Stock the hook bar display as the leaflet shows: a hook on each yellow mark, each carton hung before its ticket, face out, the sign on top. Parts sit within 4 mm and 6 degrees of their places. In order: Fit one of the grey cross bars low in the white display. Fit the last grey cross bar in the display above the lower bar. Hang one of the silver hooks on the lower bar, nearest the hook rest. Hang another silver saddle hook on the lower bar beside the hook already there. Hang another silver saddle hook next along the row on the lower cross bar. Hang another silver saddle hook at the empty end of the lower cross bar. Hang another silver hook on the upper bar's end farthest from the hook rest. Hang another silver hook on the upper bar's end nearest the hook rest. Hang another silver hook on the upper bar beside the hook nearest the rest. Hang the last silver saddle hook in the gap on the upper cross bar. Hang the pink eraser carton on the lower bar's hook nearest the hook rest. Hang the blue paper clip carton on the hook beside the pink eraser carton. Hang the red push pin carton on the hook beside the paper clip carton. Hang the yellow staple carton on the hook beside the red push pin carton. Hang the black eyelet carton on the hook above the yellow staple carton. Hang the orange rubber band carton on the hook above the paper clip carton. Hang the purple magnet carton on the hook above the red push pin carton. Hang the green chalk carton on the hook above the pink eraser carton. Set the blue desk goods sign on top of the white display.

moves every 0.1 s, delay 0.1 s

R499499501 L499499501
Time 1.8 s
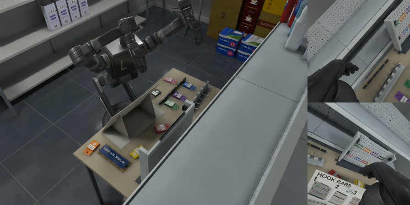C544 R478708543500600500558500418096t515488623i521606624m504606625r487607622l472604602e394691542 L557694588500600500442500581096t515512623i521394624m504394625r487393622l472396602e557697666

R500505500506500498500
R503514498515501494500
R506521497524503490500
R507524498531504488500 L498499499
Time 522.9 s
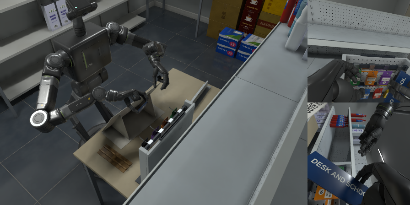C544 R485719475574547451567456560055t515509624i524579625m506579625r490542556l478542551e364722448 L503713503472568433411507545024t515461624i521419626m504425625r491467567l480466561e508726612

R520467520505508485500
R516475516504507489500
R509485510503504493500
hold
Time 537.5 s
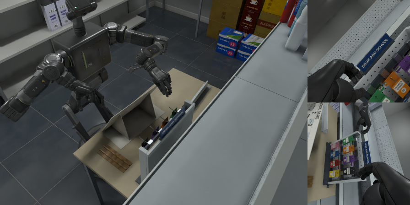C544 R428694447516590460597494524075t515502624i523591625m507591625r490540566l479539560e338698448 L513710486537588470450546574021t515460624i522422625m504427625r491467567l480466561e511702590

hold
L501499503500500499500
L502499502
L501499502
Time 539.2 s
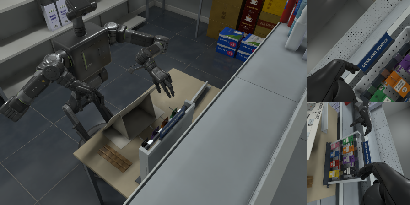C544 R428694447516590460597494524075t515502624i523591625m507591625r490540566l479539560e338698448 L514710486538588470451546574096t515511623i524397625m506395626r491460566l479461560e511702590

Li500497499m500499500
hold
hold
hold
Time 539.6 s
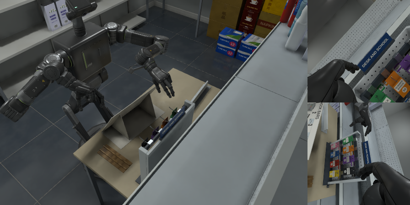C544 R428694447516590460597494524075t515502624i523591625m507591625r490540566l479539560e338698448 L514710486538588470451546574096t515512623i524395624m506394626r491460566l479461560e511702590

hold
hold
hold
hold
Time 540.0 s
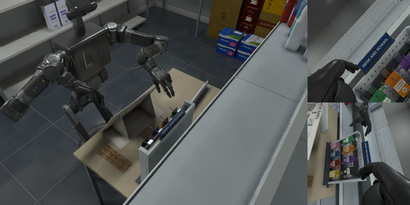C544 R428694447516590460597494524075t515502624i523591625m507591625r490540566l479539560e338698448 L514710486538588470451546574096t515512623i524394624m506394626r491460566l479461560e511702590

done
